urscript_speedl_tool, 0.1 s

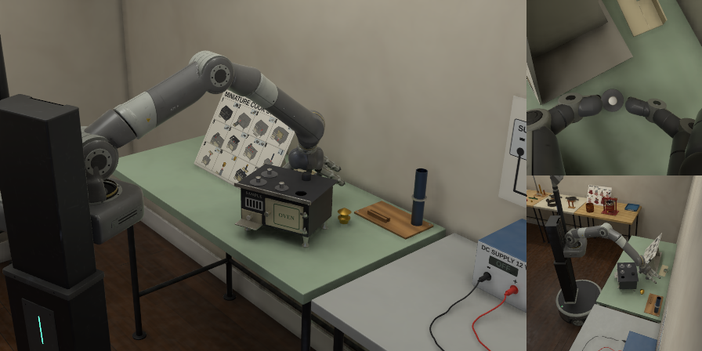R 132 988 2162, -4 87 49, 99 -4 14, 27, tips 0 -26 158, 30 123 159, 0 24 160, -30 124 157. Base. Camera 1057, 0 41 91, 100 0 0

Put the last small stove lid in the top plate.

speedl(in_tool([-0.005, 0.003, 0.012, 0.00, 0.00, 0.00]), a=5)
rq_move(209)
set_thumb([0.000, 0.000, 0.000])
set_index([0.000, 0.000, 0.000])
set_middle([0.000, 0.000, 0.000])
set_ring([0.000, 0.000, 0.000])
set_base([0.000, 0.000, 0.00])
